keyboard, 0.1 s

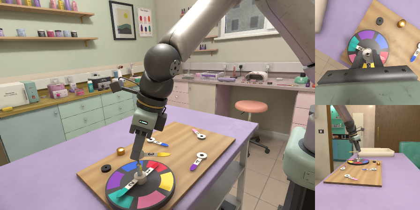R -67 234 379, -34 94 4, 11 0 99, 28. Camera 351, -2 30 95, 100 6 0

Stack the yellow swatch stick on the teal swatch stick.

> f7 x9
